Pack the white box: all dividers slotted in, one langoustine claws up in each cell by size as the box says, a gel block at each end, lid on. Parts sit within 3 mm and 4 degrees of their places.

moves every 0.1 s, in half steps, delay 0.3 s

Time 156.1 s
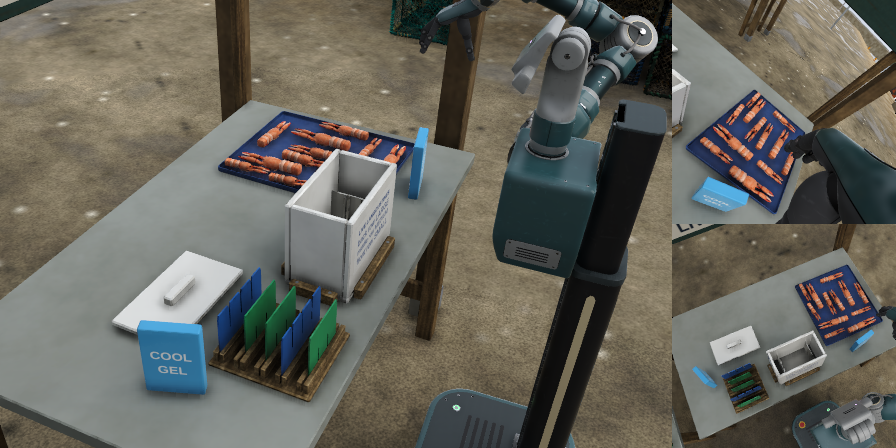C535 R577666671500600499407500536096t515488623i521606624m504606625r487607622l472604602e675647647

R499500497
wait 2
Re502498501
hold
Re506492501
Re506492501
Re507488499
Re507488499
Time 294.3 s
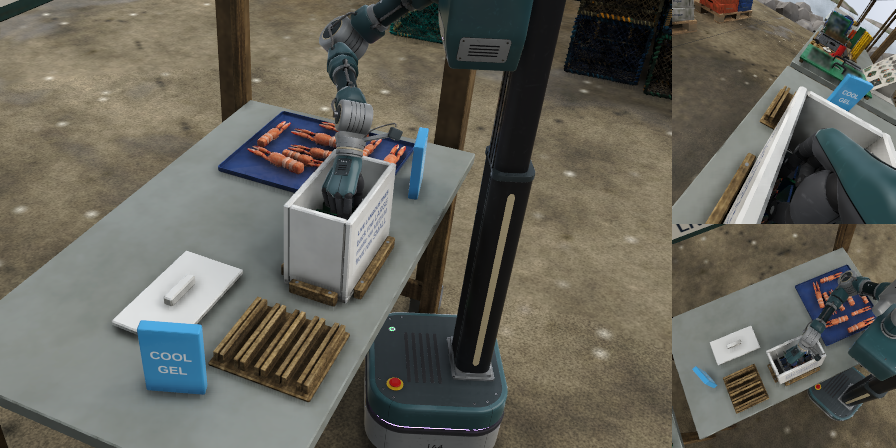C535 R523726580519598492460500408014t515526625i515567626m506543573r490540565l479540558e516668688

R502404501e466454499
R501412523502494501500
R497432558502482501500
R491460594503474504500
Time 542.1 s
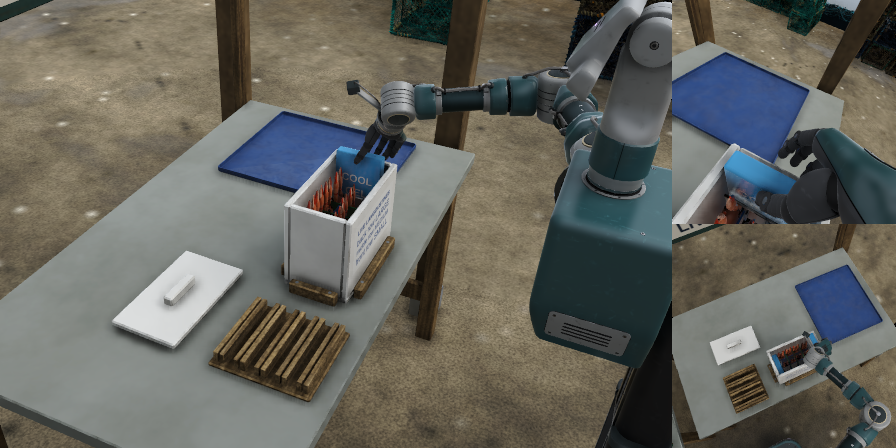C535 R529709613471596493535517592048t530529626i527591624m504592626r484576622l471599605e617648575

R505520496494504499500
R506528494500506504500t497523493e500502500
R506536494502506505500
R502534497t498524493
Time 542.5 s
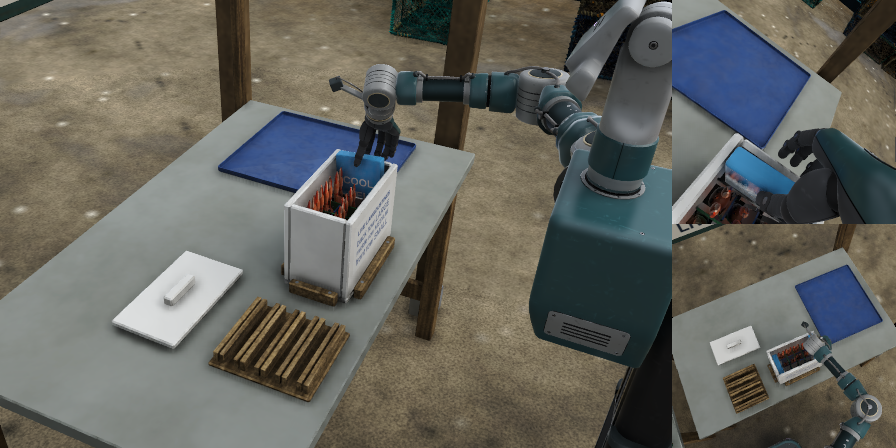C535 R529711613482597482535524591048t528529626i527591624m504592626r484576621l471599605e611648575

R503532495t500524493
R502522497t501524493
Rt502525493
Rr501486497
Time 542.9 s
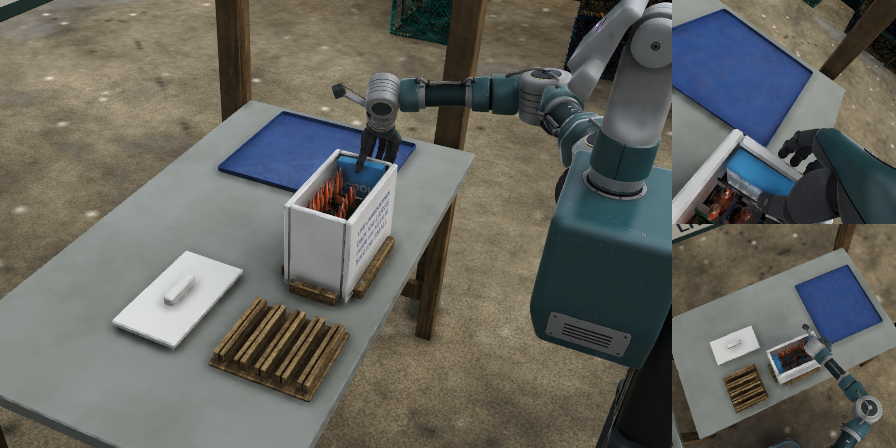C535 R530716613480596483535523591048t526528626i527591624m504592626r484575620l471599605e611649575

Rt503525492
Rt503525492
R500510496501504507500t504525492
R500512496505504516500
R500514496506506522500
R499516497506506522500l502500500
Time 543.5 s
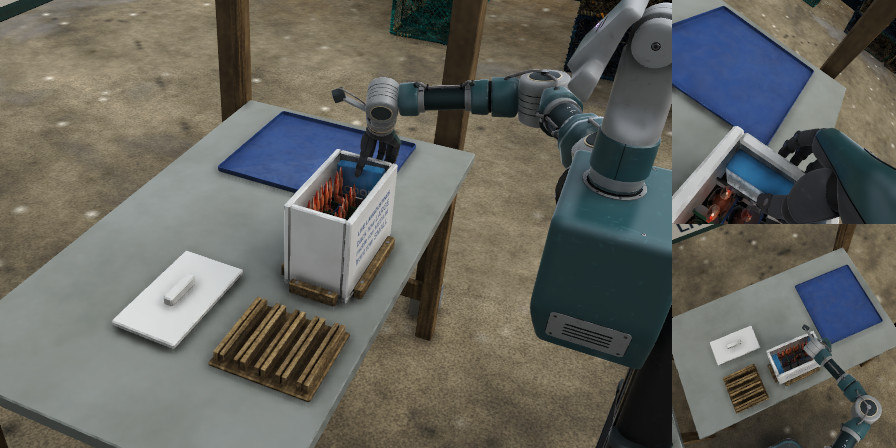C535 R530717613480597484535523591049t527528626i527591624m504592626r484575620l471599605e611649575

R497518498505504519500t502525492r502487498
R497518498502504513500
R497514496500504509500t501525493
hold
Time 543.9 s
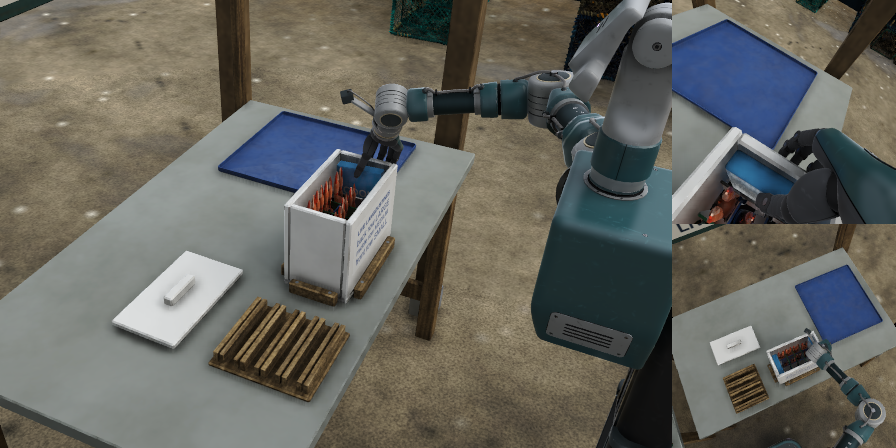C535 R530719613468594489532522592049t528527626i527591624m504592626r484575620l470599605e617650575

Rt500525493
hold
hold
R499512497501504507500
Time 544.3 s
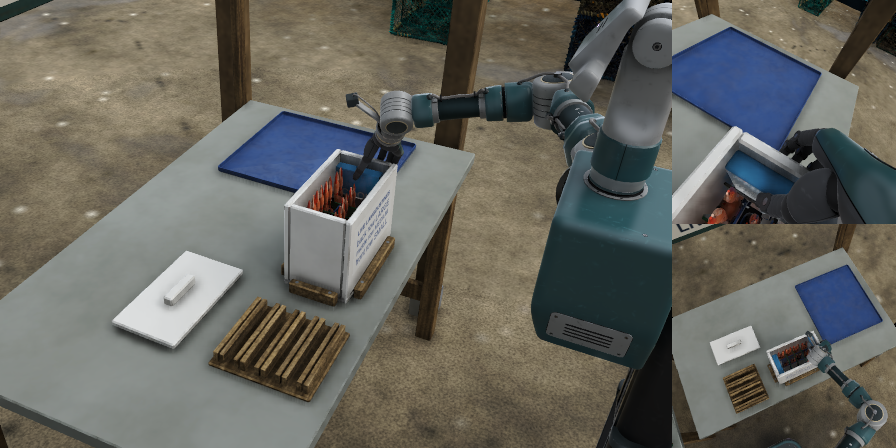C535 R529720613464593490531522592049t528528627i527591624m504592626r484575620l471599605e618650575

R499516497501504510500
R500520496501504510500
R500518496r501487499
R503518495t502525492
R503516495
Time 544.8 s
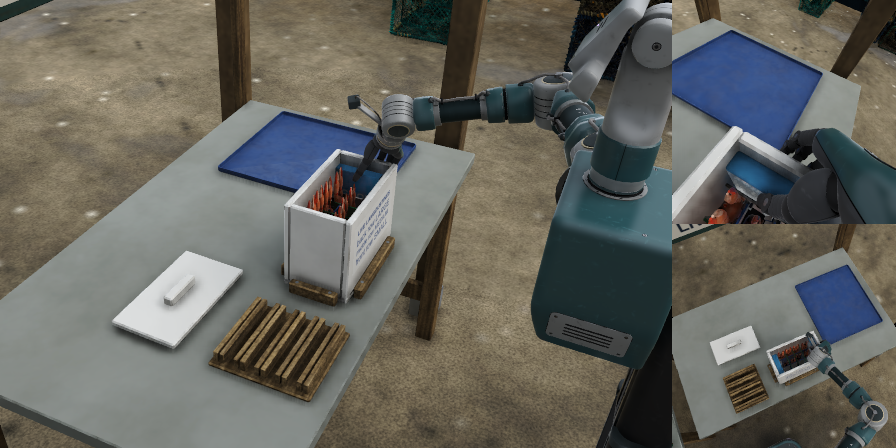C535 R529722613461592492531521593049t527527627i527591624m504592626r484575620l471599605e619650575

R506514494496504500500t503524493
R509514491495504497500
R512512491494504494500
R512510491t501523493
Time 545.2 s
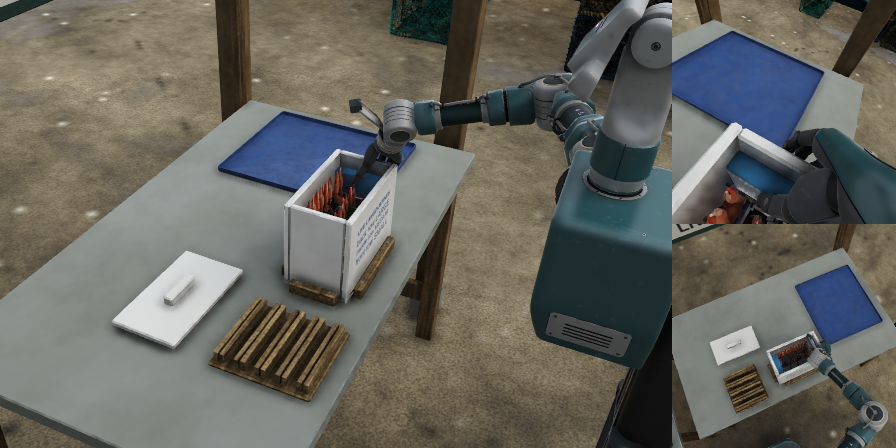C535 R529723613461592491531522593048t528528626i527591624m504592626r484576621l471599605e619651575

R511502492497504498500t499523493r501485497
R508498493t498523493
R508496493t496523493
hold
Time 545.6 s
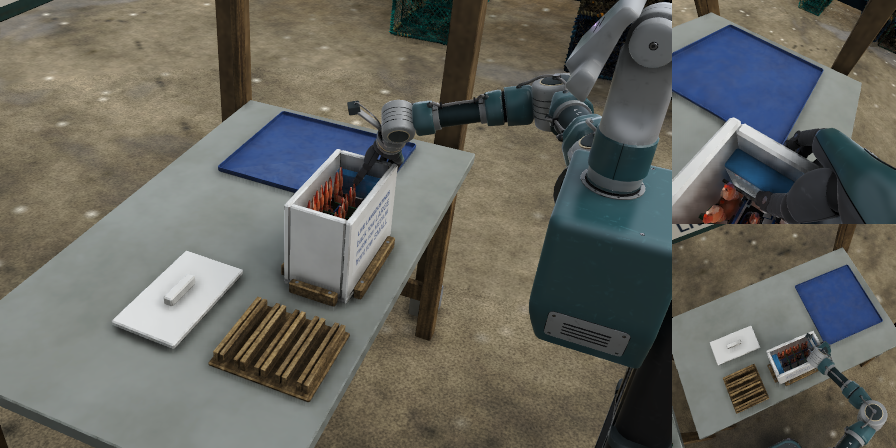C535 R530724613463592490531522593048t530529626i527591624m504592626r484577621l471599605e619651575

Rt496522494r502484497
hold
Rt498522493
Rt499522493r501483496
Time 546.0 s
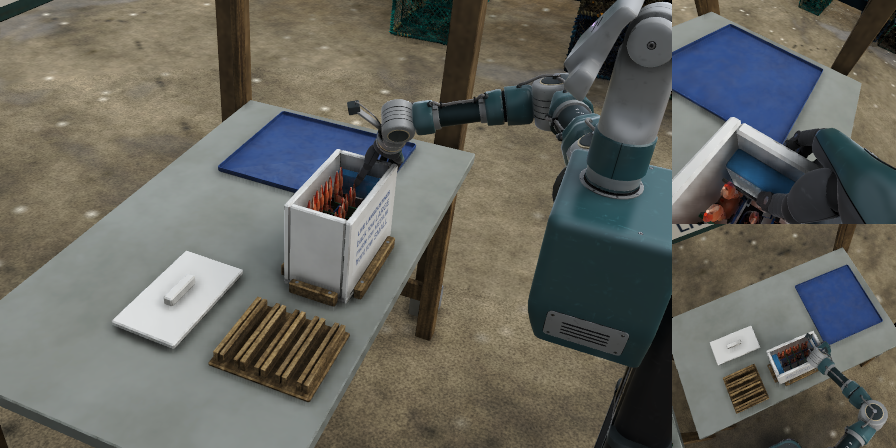C535 R530724612463593490531522593047t527529626i527591624m504592626r485577621l471599605e619651575

Rt500521493
Rt500488499r499514500
Rt502486498r500515500
R506498497t504485498r501515500
Rt501492499i499500500r501509499
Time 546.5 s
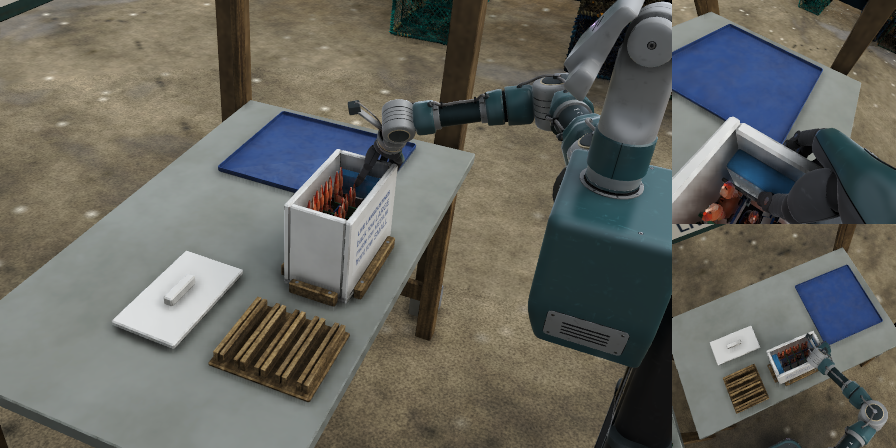C535 R530724612463593490531522592048t527528626i527591624m504592626r485579622l472599605e619650575

Rt498504500i497500501r501502500
Rt496509501i496500501r501498500
Rt497509501
hold
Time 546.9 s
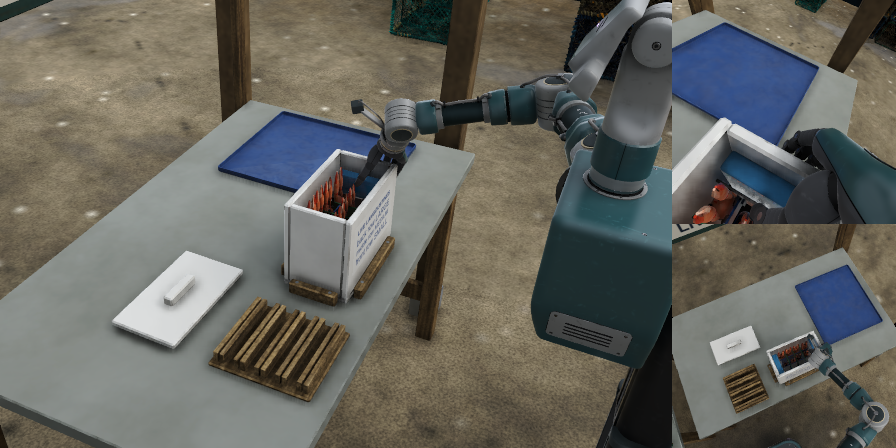C535 R531724612463592490533523592061t528516624i525591625m504592626r486594621l472599605e620651575

Ri499500500
Rt500502500
Ri499500500
hold
Rt499502499
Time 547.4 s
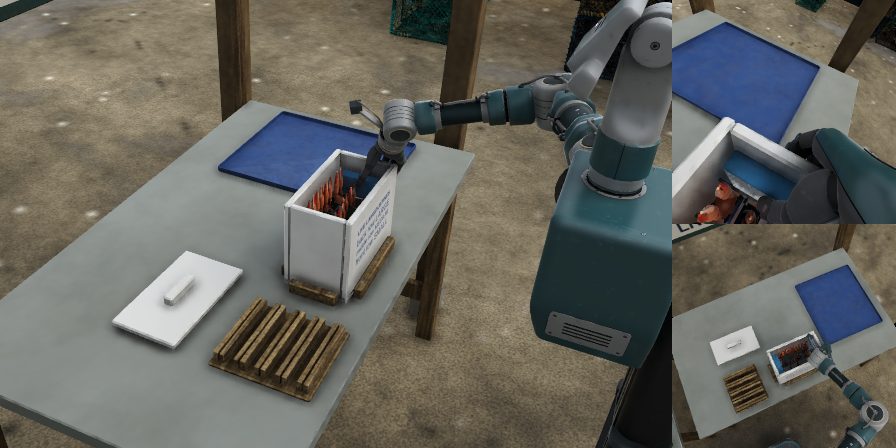C535 R531724612463592490533523592051t526525625i521591625m504592626r487592621l472599605e619651575

Rt499501498
R501488498t498498499
R502474497t499499499
R502448497t500503498
R502430497t501503500
R500418496509500496500t501501501
R500418496516502493500
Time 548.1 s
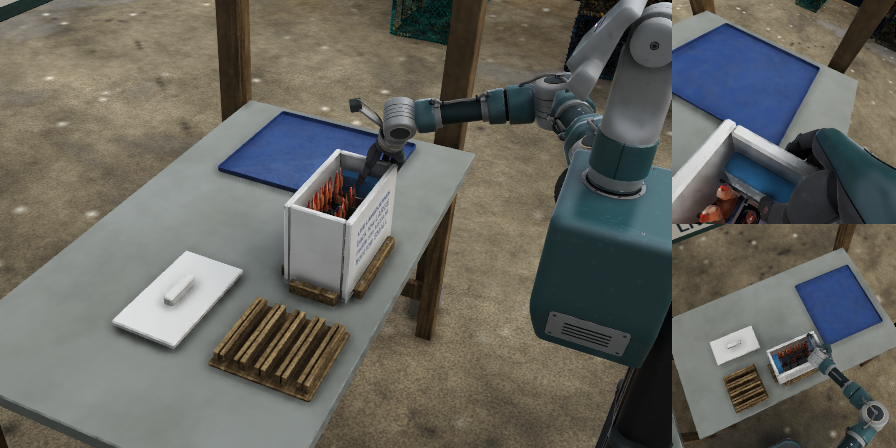C535 R531721612463592490533523592052t524524624i521591625m504592626r487592621l472599605e620649575

R499436493518502492500
R499456493517502494500
R500480496512502495500
hold
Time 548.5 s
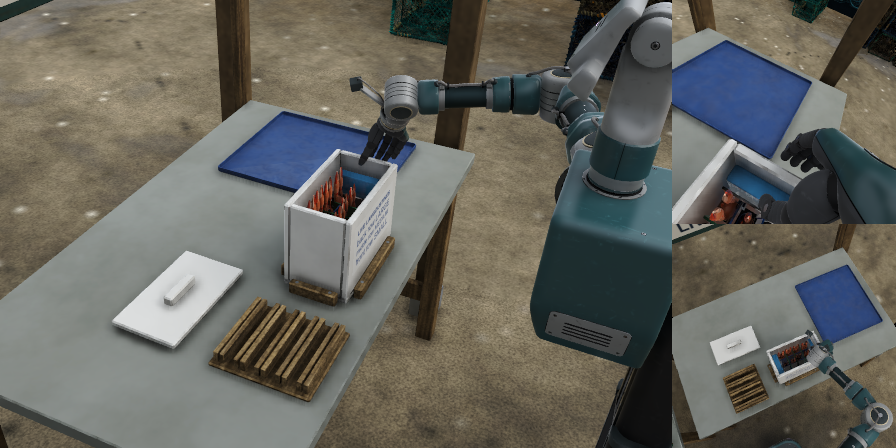C535 R531705612466594497534516593050t525526624i521591625m504592626r487592621l472599605e621646575

hold
hold
R502498497
Rt500499500
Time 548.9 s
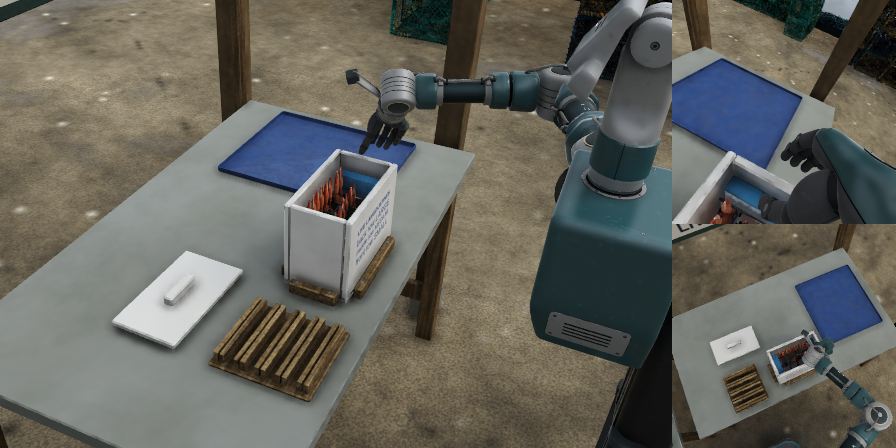C535 R531702612468595503536509593050t525526624i521591625m504592626r487592621l472599605e620646575

Rt498492502i498504501m500490499r500494500l500499500
Rt495479502i497509500m500468485r501473492l502483505
Rt492469500i495512499m502455461r502453470l505454497
Rt492471497i496510498m502467456r502459453l507443471
Rt495482496m502486471r501479457l505462452
Rl501489461
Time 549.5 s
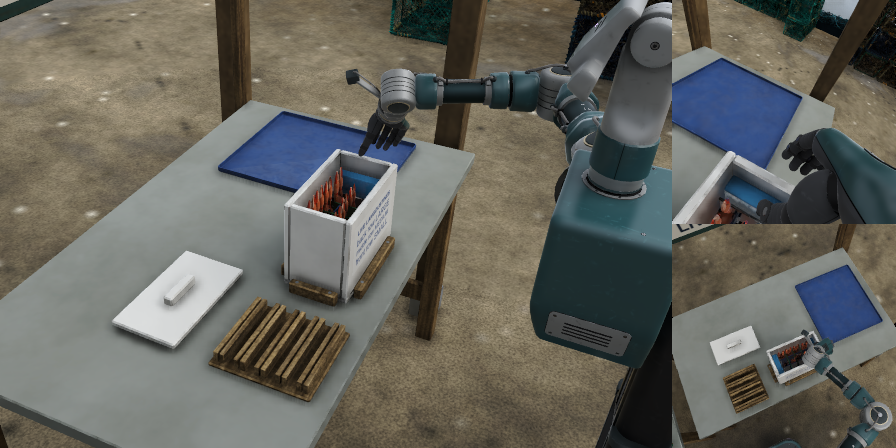C535 R531701612468595503536509593058t520506627i518600625m504557607r488560610l474576610e620646575

Rm500499494r501500492l500500484
Rl500501496
Rr501501498l501500498
R501498498500498500500t500510501i500496501l500501498
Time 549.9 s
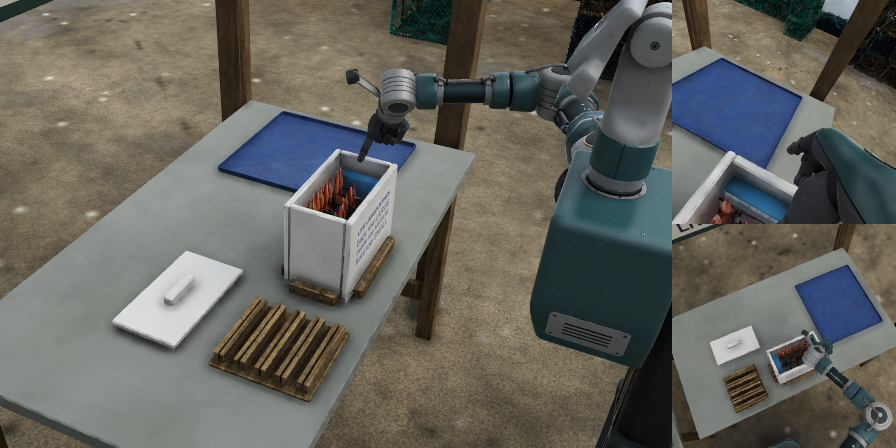C535 R531701612468595503536509593071t515488623i516605624m506543577r489540568l478538562e620646575

R499498497500490496500t500515501i500490501r500500499
R498500499500480491500t500516501i500488501
R497500498500464484500t500507500i500490499e502488501
R496500500500450479500t500506500i500499500
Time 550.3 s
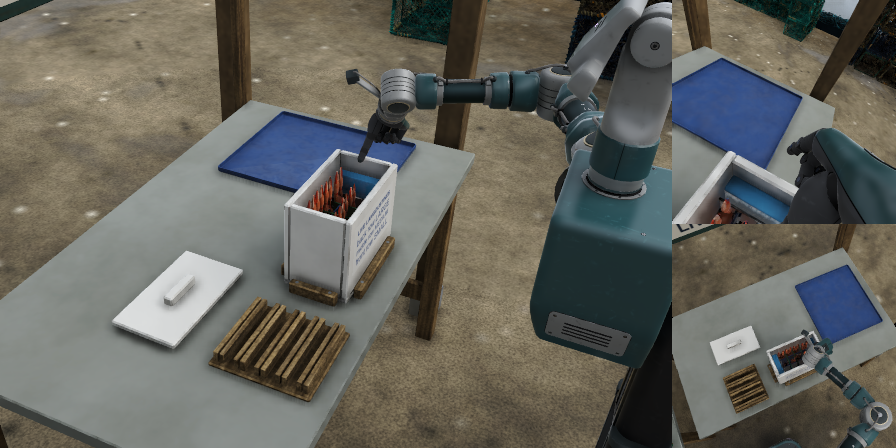C535 R531701612469595502533508594059t515497624i516599626m506543575r490540566l478539560e620646575

R493498501502442476500t500516500i500488501m500500498r500500498l501500498
R494502499505440475500t500501500i500497500m500501500r500500501l501500500
R492502498509438475500r500500501
R493502496511438476500m500500501
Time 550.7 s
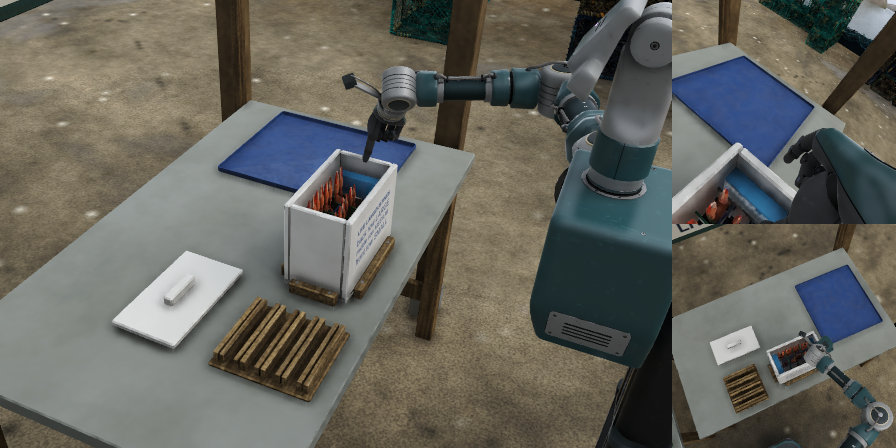C535 R530702612483598495504506600041t515510624i516589626m506543574r490540565l479539560e621644575

R493502496513438477500
R495502497516438479500
R495502497520438481500
R496502495520440484500
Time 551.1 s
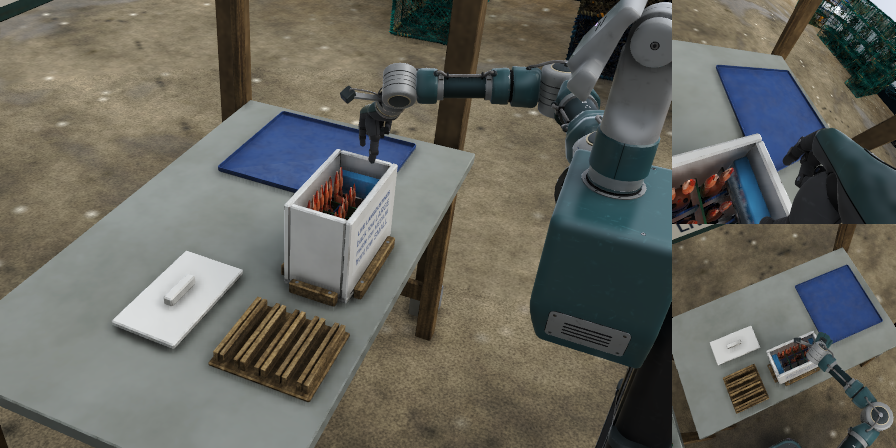C535 R529703613500600497468503595044t515507624i516587625m506544574r490540566l479539560e621644575

R497502494519444486500
R499504493518450489500
R500502496514464492500
R500500496509478496500
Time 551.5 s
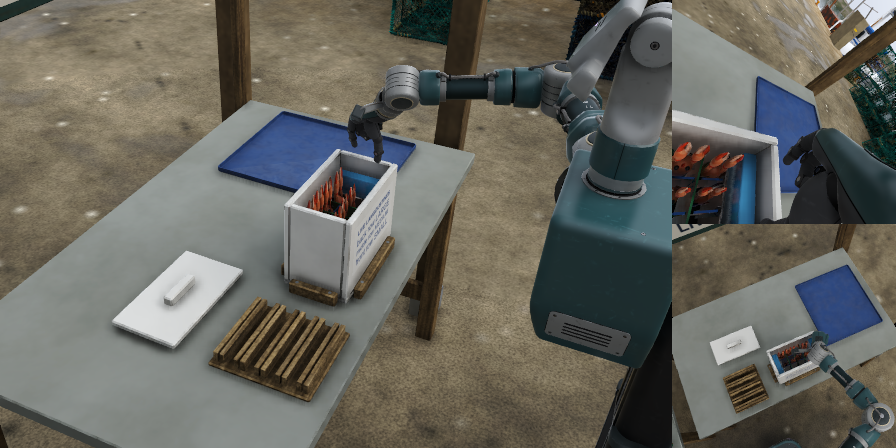C535 R529704613511599512432499573044t515506624i516588625m506544574r490540566l479539560e623644575

hold
hold
hold
R501498498500500500500t500498500i506502500m499498492r500498494l500499494
